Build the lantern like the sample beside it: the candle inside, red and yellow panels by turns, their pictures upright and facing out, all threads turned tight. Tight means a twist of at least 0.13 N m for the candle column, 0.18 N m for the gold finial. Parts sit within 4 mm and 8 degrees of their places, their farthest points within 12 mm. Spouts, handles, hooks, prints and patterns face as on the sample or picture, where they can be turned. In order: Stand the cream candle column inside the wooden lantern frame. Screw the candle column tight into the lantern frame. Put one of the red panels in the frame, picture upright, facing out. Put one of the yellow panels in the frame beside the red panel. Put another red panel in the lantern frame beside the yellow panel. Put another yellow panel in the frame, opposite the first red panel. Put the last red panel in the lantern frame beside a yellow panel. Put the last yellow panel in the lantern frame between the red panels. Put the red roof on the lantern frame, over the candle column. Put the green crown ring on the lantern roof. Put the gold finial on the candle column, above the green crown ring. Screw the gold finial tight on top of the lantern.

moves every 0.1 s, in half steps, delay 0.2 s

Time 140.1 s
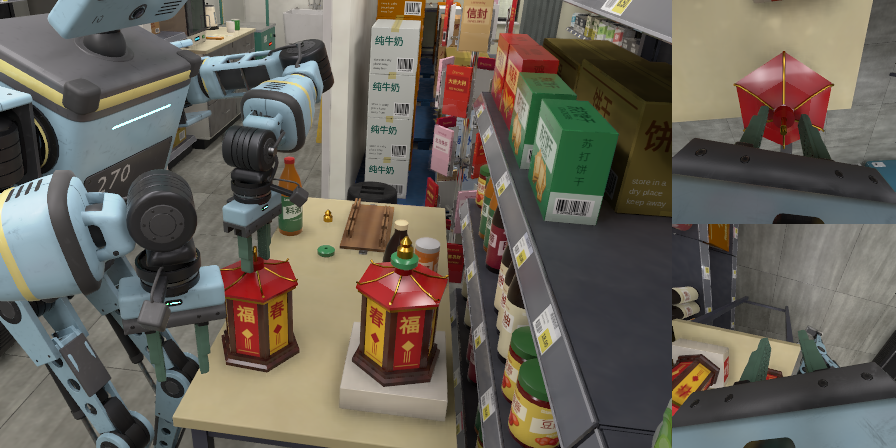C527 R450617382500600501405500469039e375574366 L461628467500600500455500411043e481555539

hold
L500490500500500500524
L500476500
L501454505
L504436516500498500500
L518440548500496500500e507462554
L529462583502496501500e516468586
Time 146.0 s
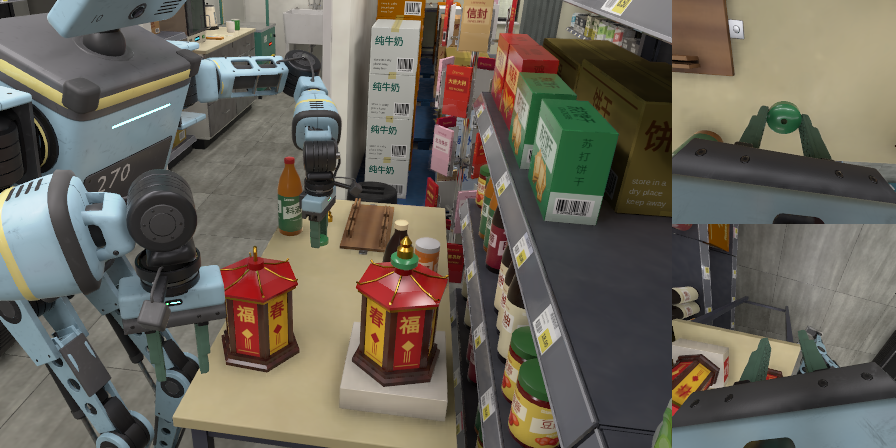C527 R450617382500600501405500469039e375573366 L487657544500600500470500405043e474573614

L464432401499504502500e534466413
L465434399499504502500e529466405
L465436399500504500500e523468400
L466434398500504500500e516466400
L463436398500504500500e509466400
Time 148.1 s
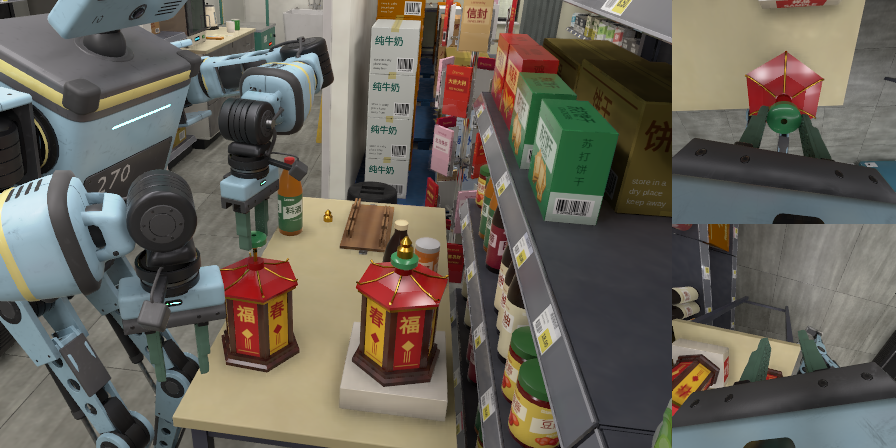C527 R450617382500600501405500469039e375574366 L461617467500600501459500409043e481554540

L499510502
L499512502e500500500
L500512500e500500500
L500510500e500500500
L500510500
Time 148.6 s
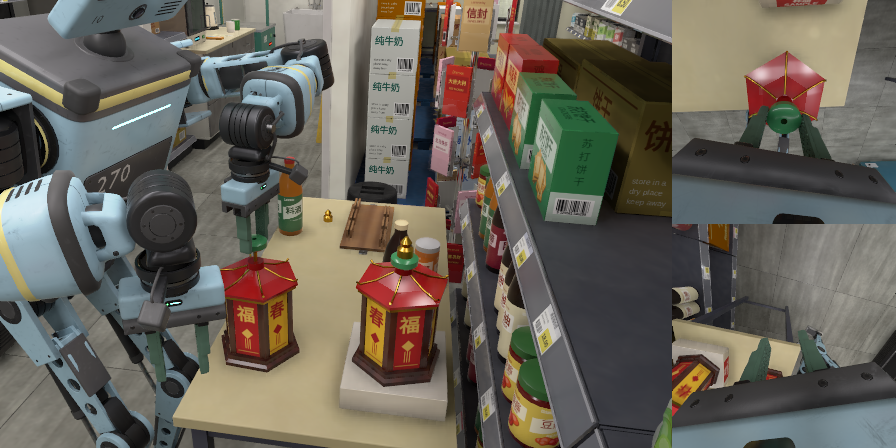C527 R450617382500600501405500469039e375574366 L461619467500600501459500409043e481554540

L500510500
L500512500
L500512500
L500510500
L500510500
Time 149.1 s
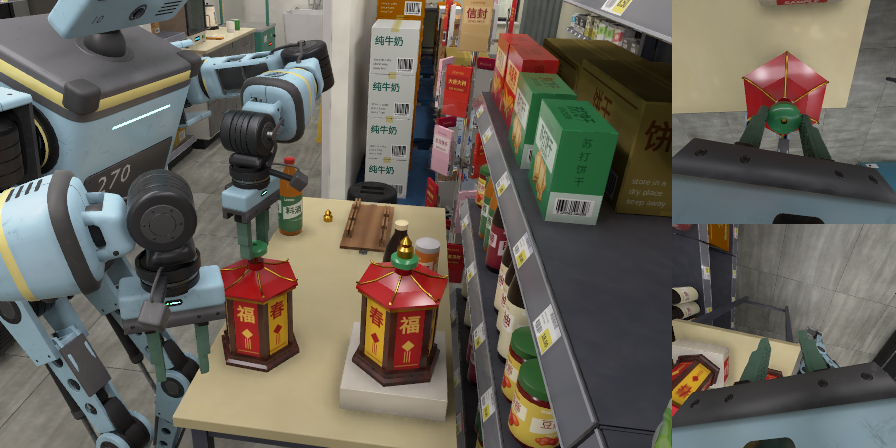C527 R450617382500600501405500469039e375574366 L461622467500600501459500409043e481555540

L500510500
L500510500
L500510500
hold
hold
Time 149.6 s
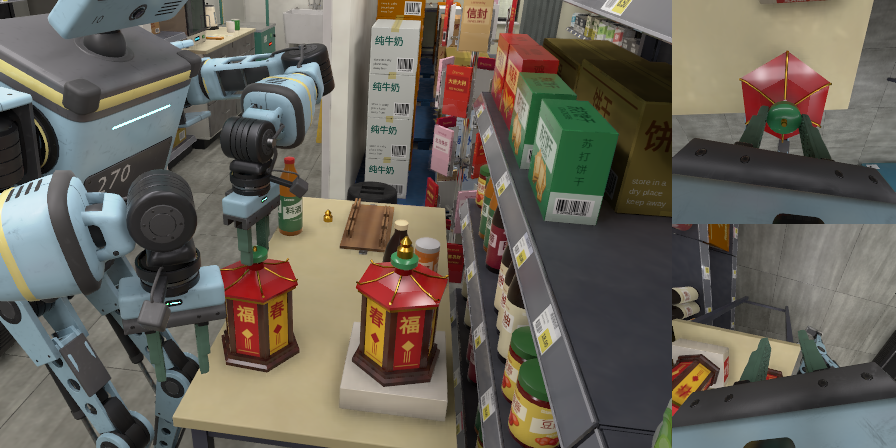C527 R450617382500600501405500469039e375574366 L461625467500600501459501409043e482557540

L500502500
hold
L500502500500500500516
hold
hold
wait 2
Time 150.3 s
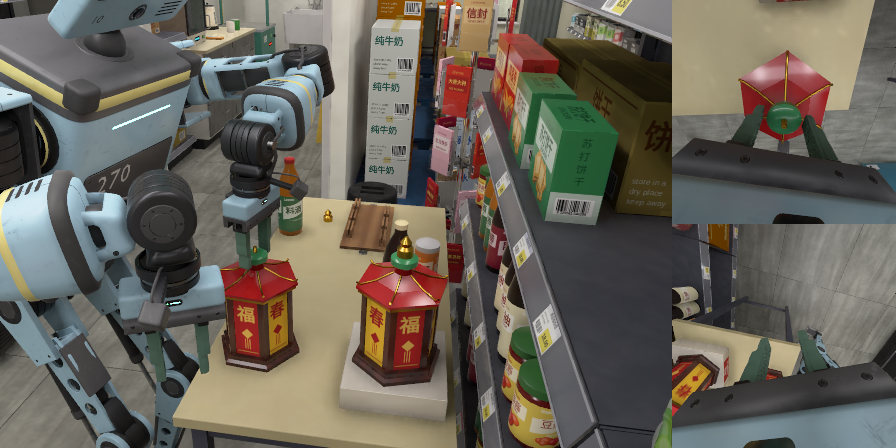C527 R450617382500600501405500469039e375574366 L461626467500600501459500409059e482558540

hold
L500488500500500500489
L501474503
L507460523500494500500
L514454550500486500500
L520456582500478500500e516464586
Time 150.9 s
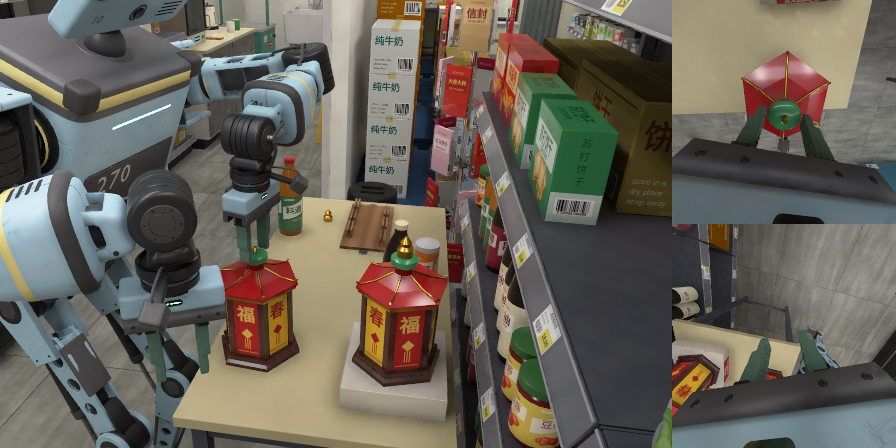C527 R450617382500600501405500469039e375574366 L461622467500600500460500409048e482556540

L524466608500474500500e516470610
L528474620500472500500e511478626
L528478620500470500500e502486628
L528480620502468501500e494494630
L529482623502470501500e484500631
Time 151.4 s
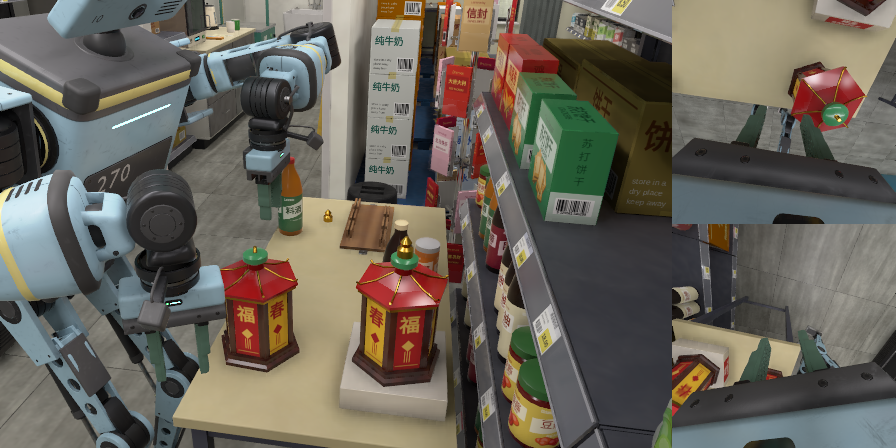C527 R450617382500600501405501469039e375574366 L467612493500600499480500402048e485549564

L529482623502470501500e470502631
L529482623502470501500e461508631
L529484623502470501500e451512624
L529486623502470501500e442522619
L530488621500468500500e432528616
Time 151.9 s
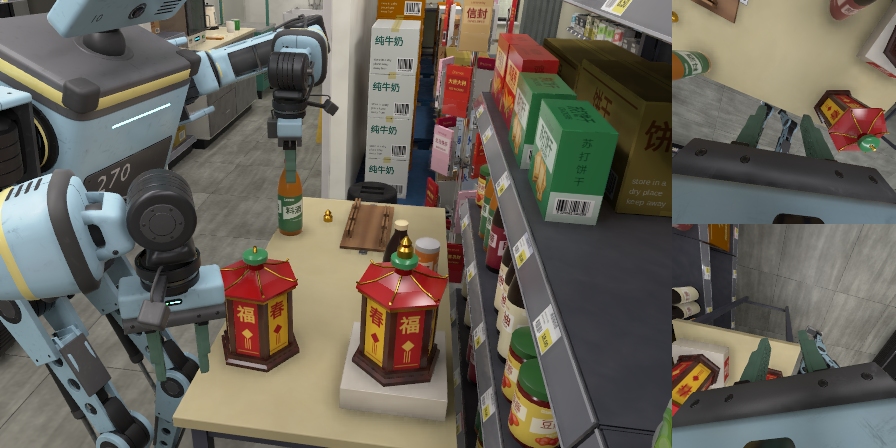C527 R450617382500600501405500469039e375573366 L474607525500600499509499400048e479549599

L531496624500468500500e426536603
L531502624503470499500e422538595
L529510623503470499500
L531518619502470501500
L531528619502470501500
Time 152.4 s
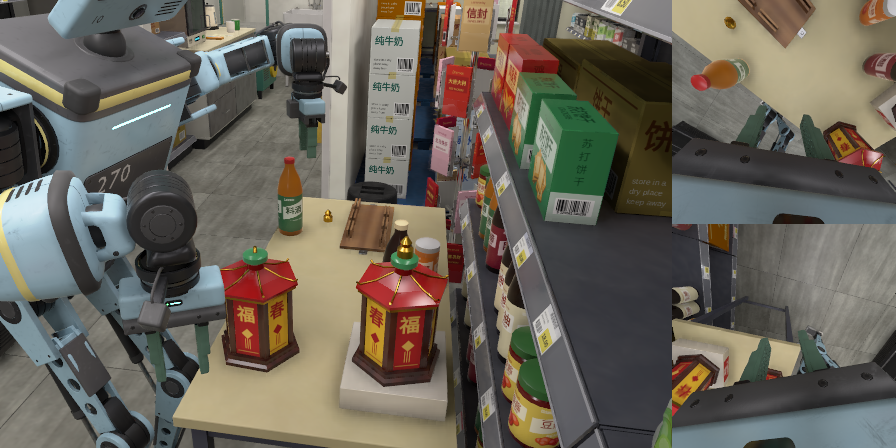C527 R450617382500600501405500469039e375574366 L482606561500600499539499408048e455560633

L529542615501472498500
L527554610501472498500
L525568602503474499500
L522582591502478501500
L520596575500482500500
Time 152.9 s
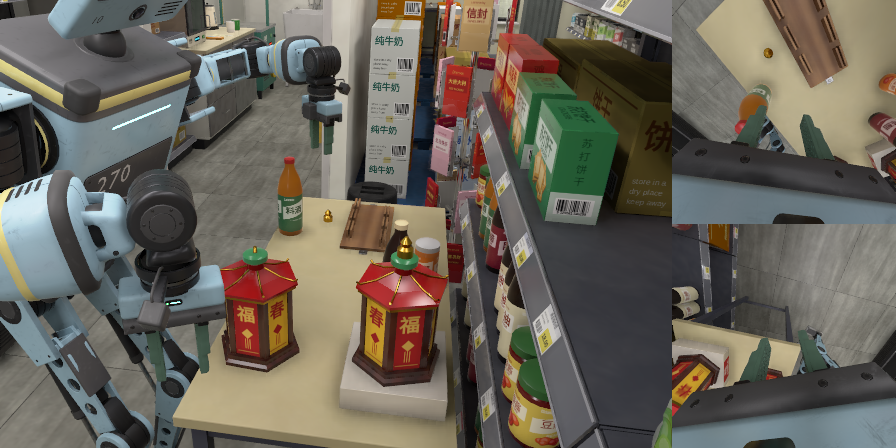C527 R450617382500600501405500469039e375574366 L488616588500600499560499420048e438570644

L515606560501486498500
L510614546501490498500
L507616530501492498500
L506604518
L502586508500498500500
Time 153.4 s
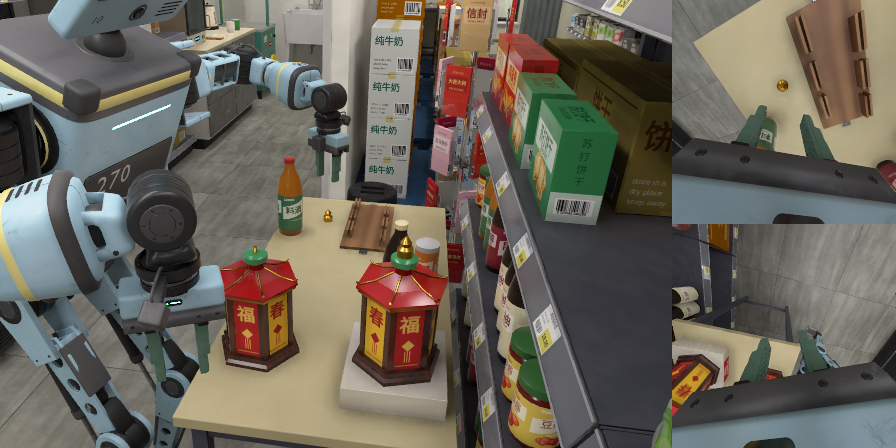C527 R450617382500600501405500469039e375574366 L492644605500600500571500429048e429574647

L501562503
L500540500
L500520500
hold
hold
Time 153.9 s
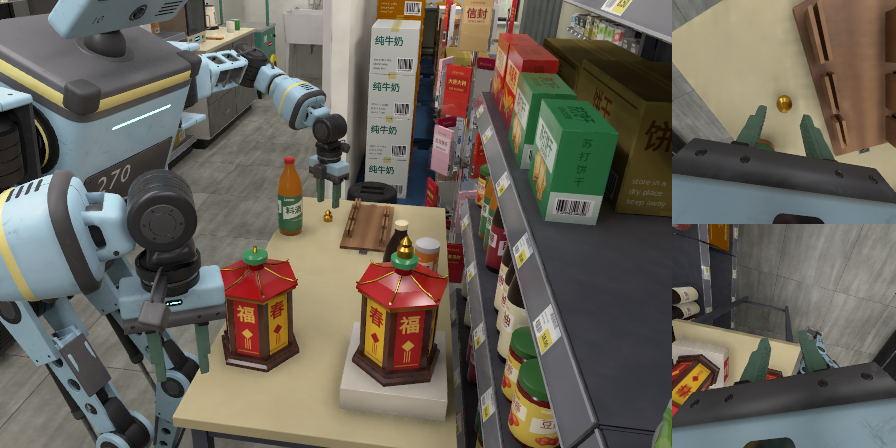C527 R450617382500600501405500469039e375574366 L493662607499600500572500430048e434574646

hold
L500508500
L500522500
L500538500
L501546498
L500540500
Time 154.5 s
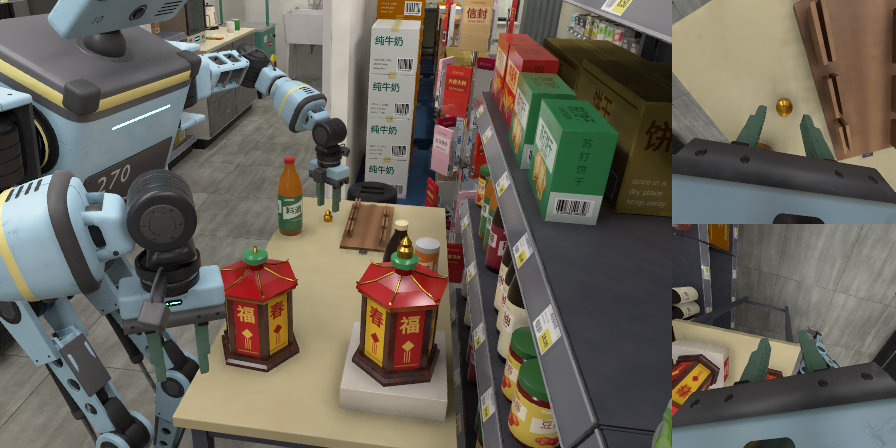C527 R450617382500600501405500469039e375574366 L493665607500600500572500430048e435575645

L500526500
L499512502
hold
hold
L501500498501500498460
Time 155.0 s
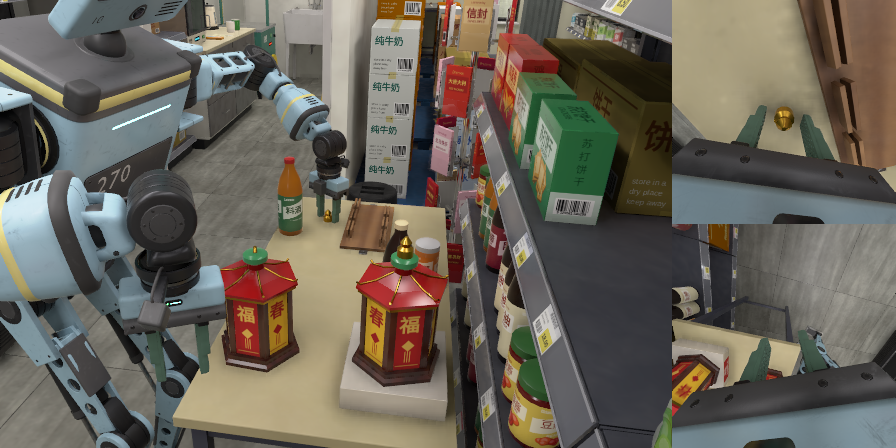C527 R450617382500600501405500469039e375574366 L493673607500600500572500430048e440576643

L501500498501500498460
L500500500500500500460
hold
hold
hold
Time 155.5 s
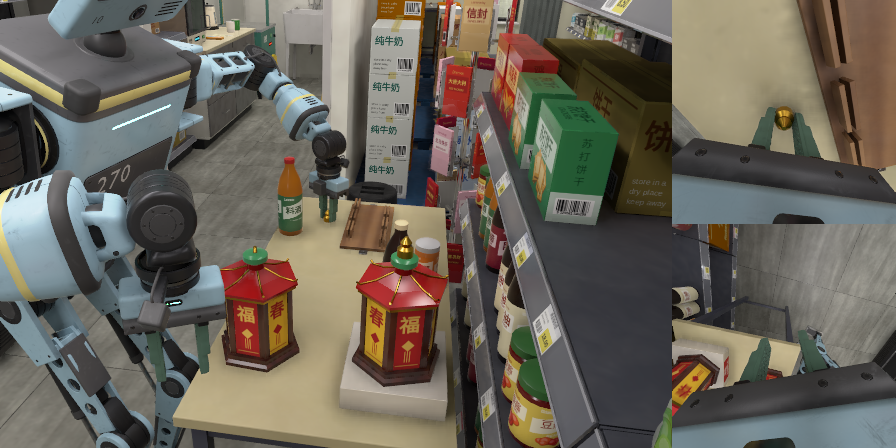C527 R450617382500600501405500469039e375574366 L493673607500600500572500431025e440576643

L500488500
L500472500
L499448497500498500500
L499424495500496500500
L497402489500492500500
L495388481500488500500
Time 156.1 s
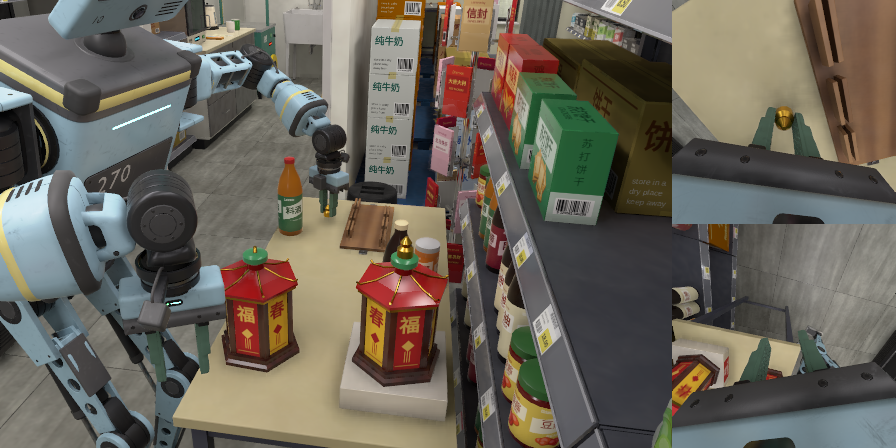C527 R450617382500600501405500469039e375574366 L493667607500600500572500431025e437575645

L492384467500478500500
L489390452499468502500
L485402432499456502500
L482418417499446502500
L479442408499438502500
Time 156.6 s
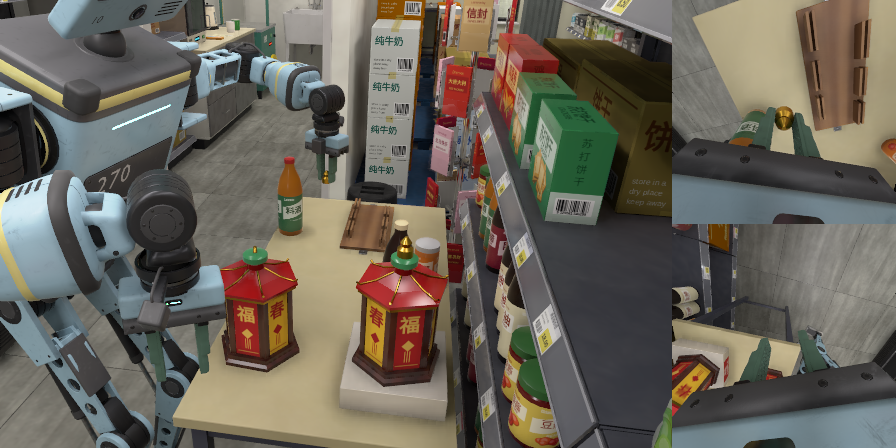C527 R450617382500600501405500469039e375574366 L491638600501600500583499444025e431573647

L478464405499436502500
L476478404500434500500e567480466
L477486402500434500500e571474459
L479488403500434500500e576470452
L476490404499434502500
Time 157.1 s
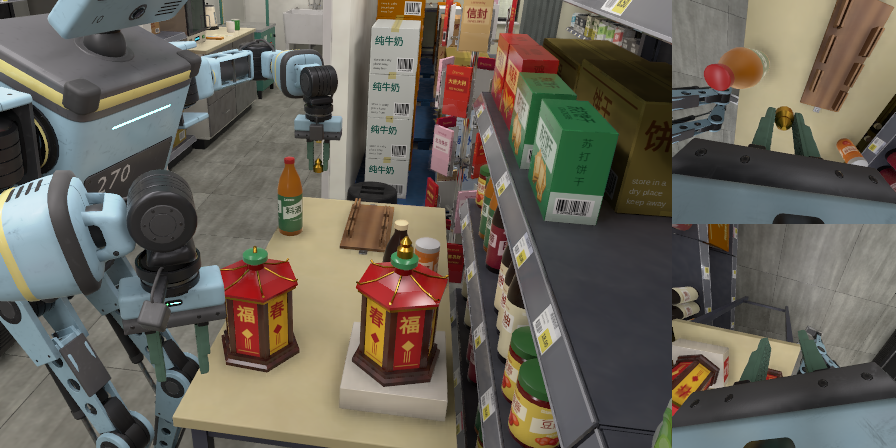C527 R450617382500600501405500469039e375573366 L485624576500600500600500495025e444570641

L476486404499434502500
L477486402497434501500
L477490402500434500500
L477488402500434500500
L477488402498432499500
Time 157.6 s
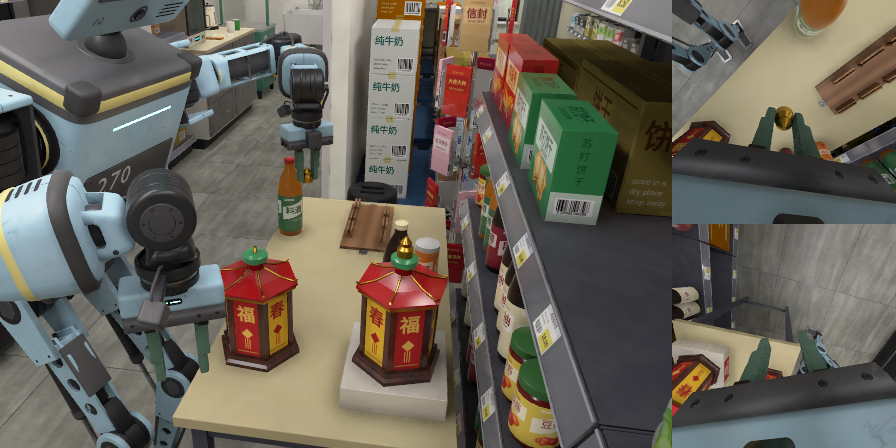C527 R450617382500600500405500469039e375574366 L480621550500600500585500553025e464562625

L478488405498432499500e549472408
L478488405499434502500e542470404
L478488405499434502500
L476492404498434499500
L477490402498434499500
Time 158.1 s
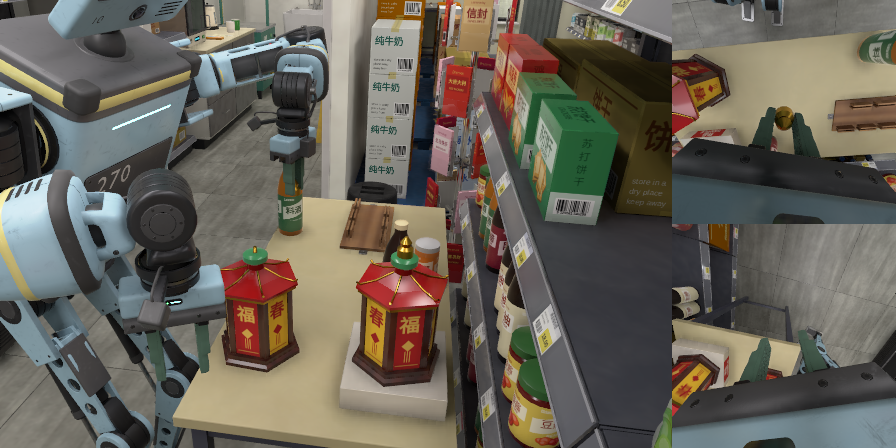C527 R450617382500600501405500469039e375574366 L474617524500600500539500592025e480555600

L477490402498434499500e513476398
L478490405500434500500
L478490405500434500500
L476492404498434499500
L476494404498436499500e486486403
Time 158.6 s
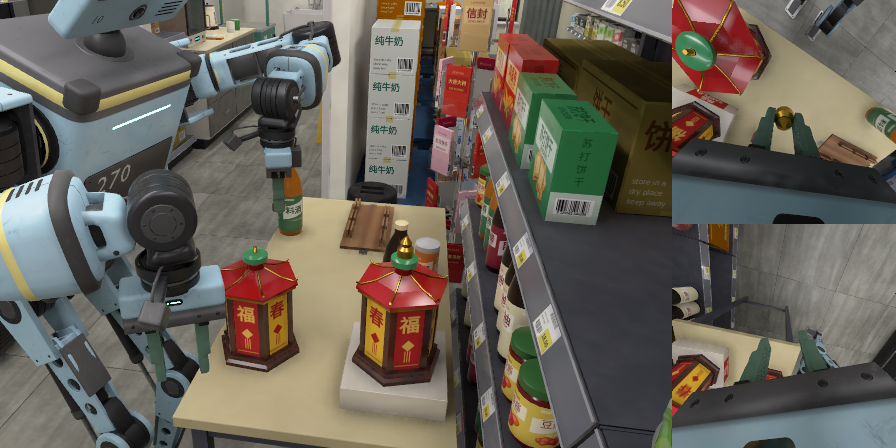C527 R450617382500600501405500469039e375574366 L468615498500600501480499598025e485550572

L480496406498438499500e480484409
L482500417498444499500
L483506431500452500500
L489508456498468499500
L495514478498484499500
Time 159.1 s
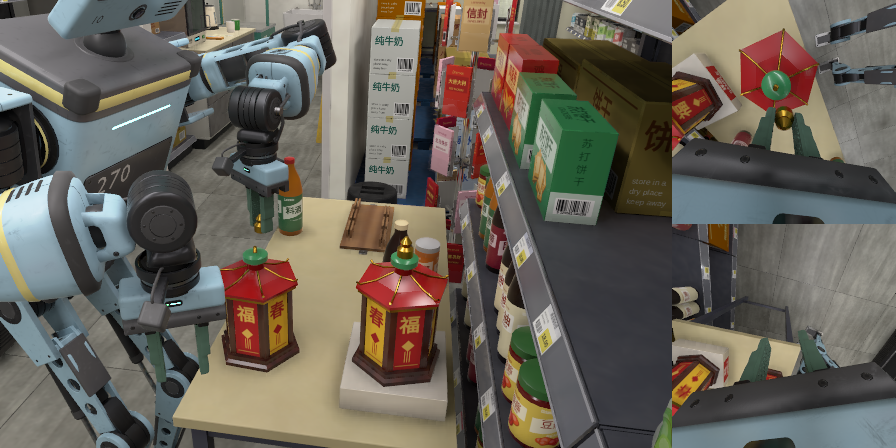C527 R450618382500600501405500469039e375574366 L463614473500600500430500571025e481547547

L500510493
L501504498499498502500
L500500500
L500498500500500500500
hold
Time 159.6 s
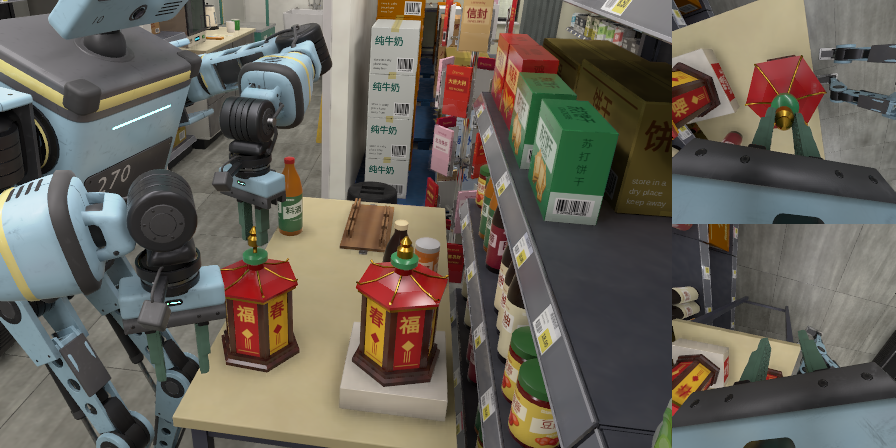C527 R450617382500600501405500469039e375574366 L461616467500600500419500559025e480548540

L497502501
L497506501
L497510501
L499510502
L500510500
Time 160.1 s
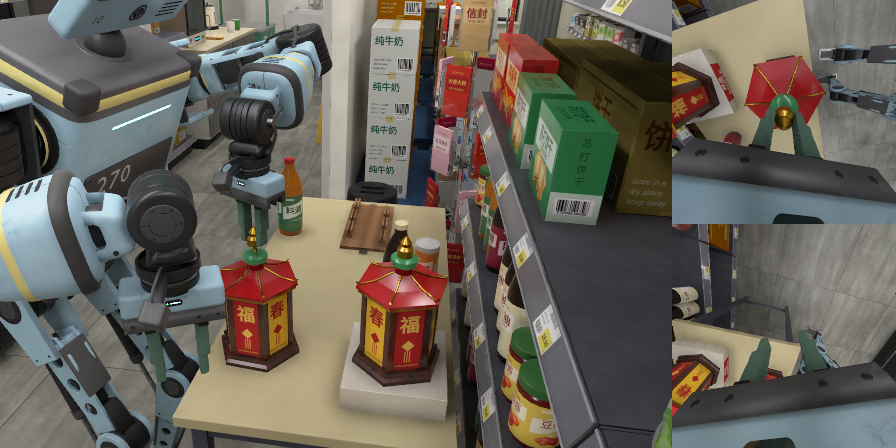C527 R450617382500600501405500469039e375574366 L461617467500600500419500559025e480548540

L500510500
L500510500
L500510500
hold
L500500500
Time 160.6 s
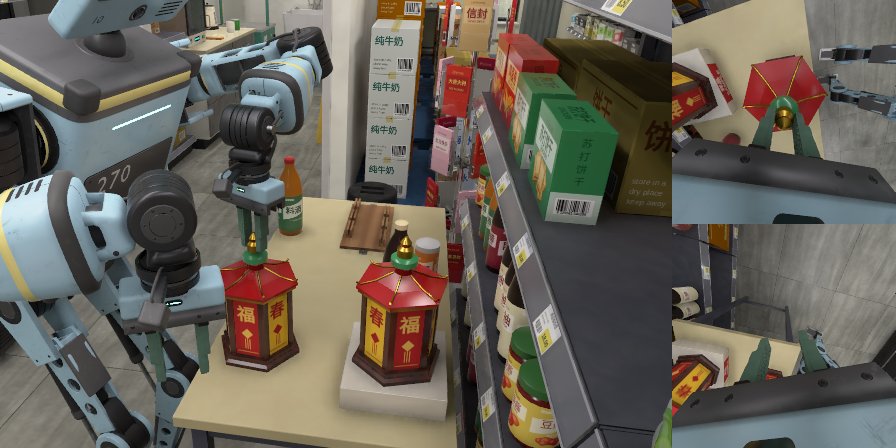C527 R450617382500600501405500469039e375574366 L461620467500600500419500559025e480550540

hold
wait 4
L498500499500528500500
L498502499500560500500
L498502499500586500500
L500502500500602500500e505516503
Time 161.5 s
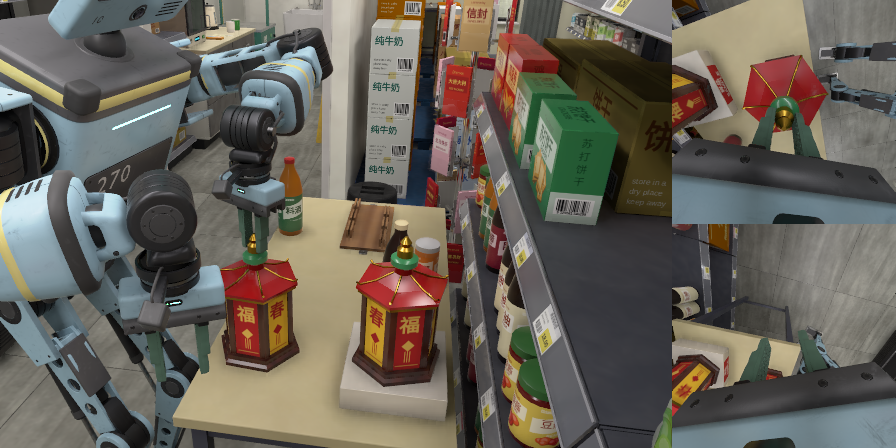C527 R450617382500600501405500469039e375574366 L461620467500600500424500565025e480550540

L500502500500608500500
L498502499500610500500
L498502499500610500500e503514502
L498502499500610500500
L498502499500610500500
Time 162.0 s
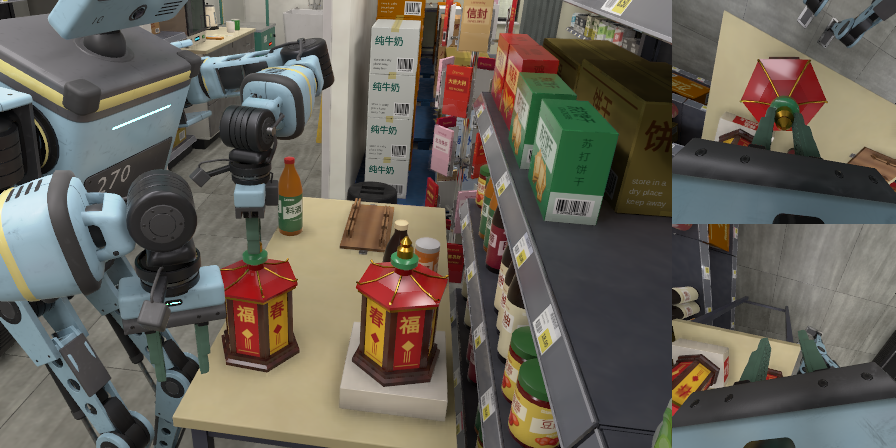C527 R450617382500600501405500469039e375574366 L461620467500600500504500600025e481555540

L498502499500610500500e503514502
L498502499500610500500
L498502499500610500500e502508501
L498502499500610500500
L498502499500610500500
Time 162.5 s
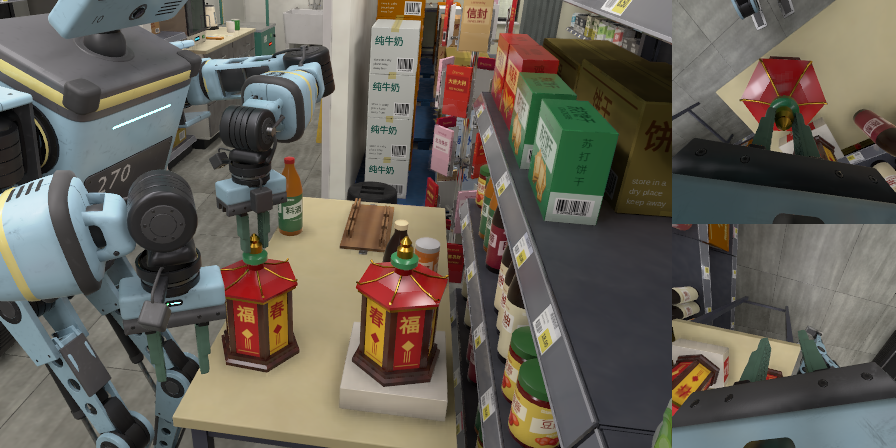C527 R450617382500600501405500469039e375574366 L461620467500600500587500550025e482558540

L498502499500608500500e503514502
L498502499500610500500
L498502499500610500500e502508501
L498502499500610500500
L498502499500610500500
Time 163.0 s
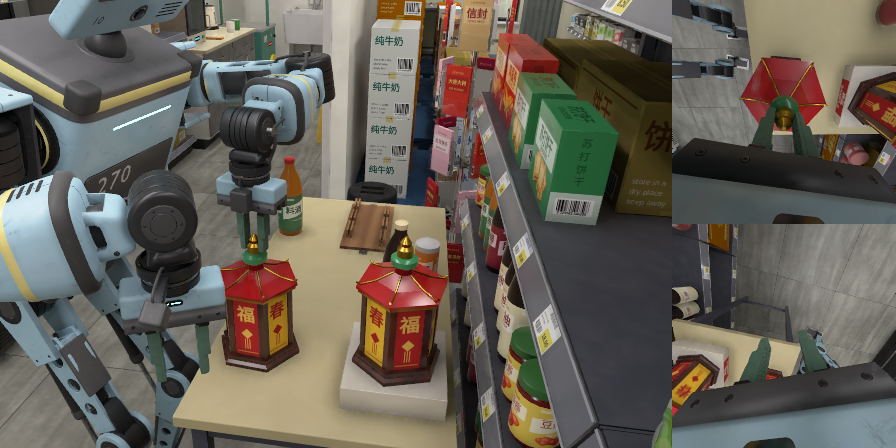C527 R450617382500600501405500469039e375574366 L461620467500600500588500453025e483561540

L498502499500610500500e500506500
L498502499500610500500
L498502499500610500500
L498502499499608502500e502508501
L498502499499610502500
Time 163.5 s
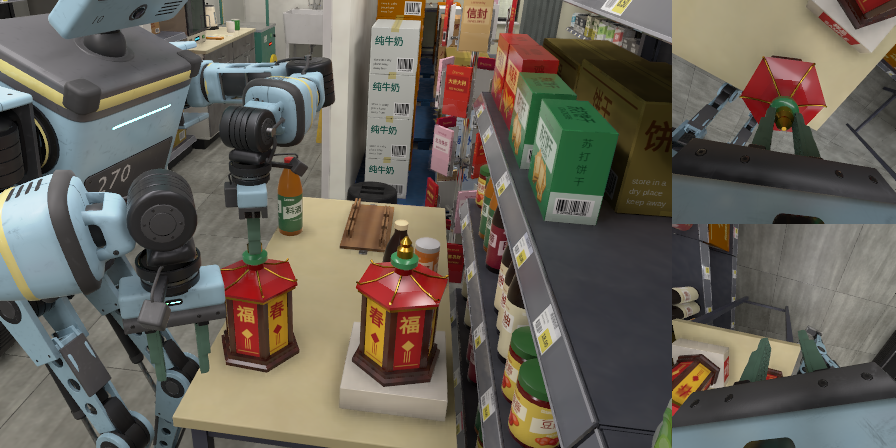C527 R450617382500600501405500469039e375574366 L461620467500600500507500400025e483563540

L498502499500610500500
L498502499500610500500e500504500
L498502499500610500500
L498502499500606500500
L498502499499594502500
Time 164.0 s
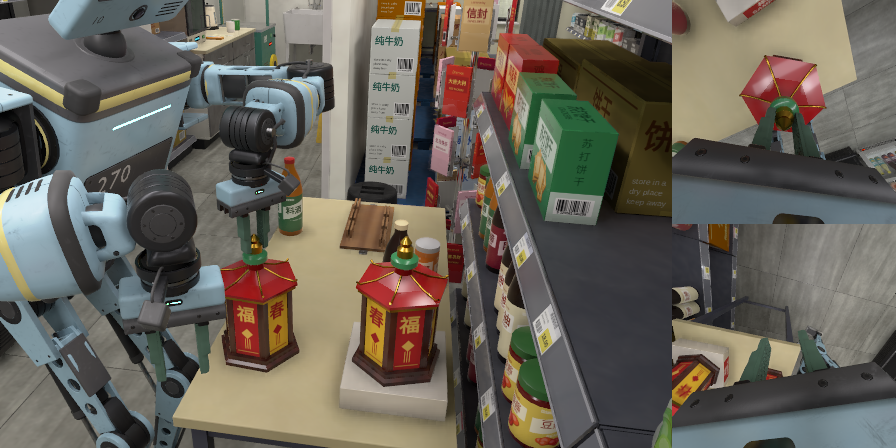C527 R450617382500600501405500469039e375574366 L461620467500600500419500441025e483565540

L498502499499576502500
L498502499500544500500
Le500496500
hold
hold
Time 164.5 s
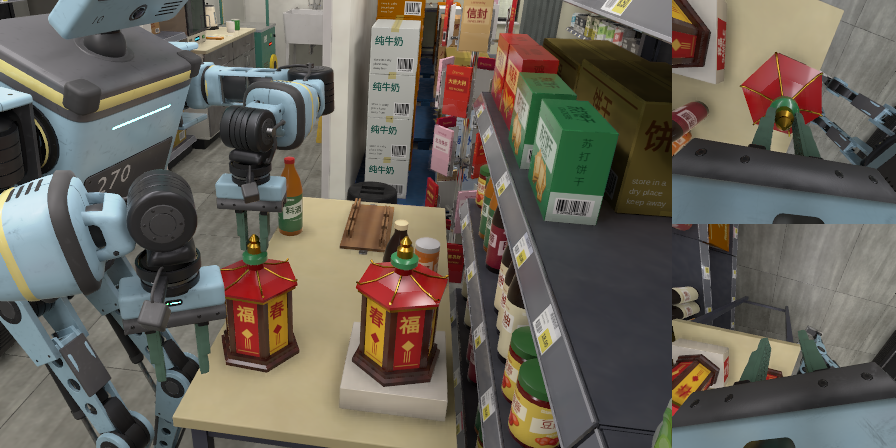C527 R450617382500600501405500469039e375574366 L461620467500600500401500512025e483567540

L500500500500500500500
hold
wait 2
L500500500500500500511
hold
L500500500500498500500
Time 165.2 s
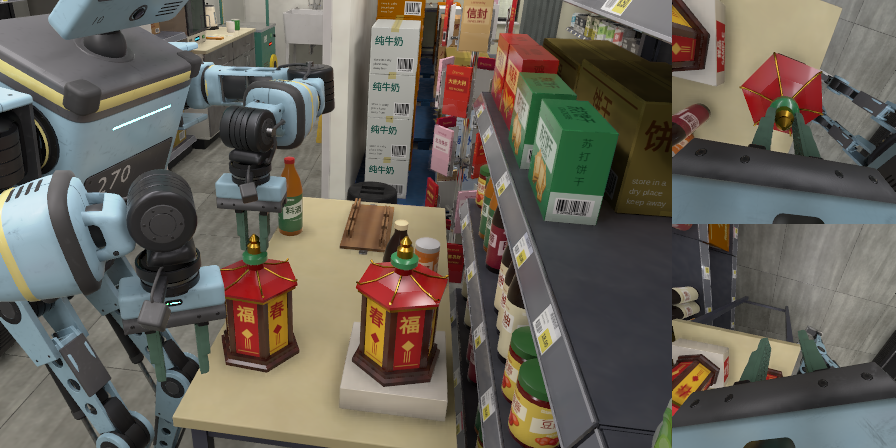C527 R450617382500600501405500469039e375574366 L461620467500600500401500513025e483566540

L500500500500474500500
L498500499500446500500
L498500499500420500500
L500500500500402500500e501494503
L502500501500392500500
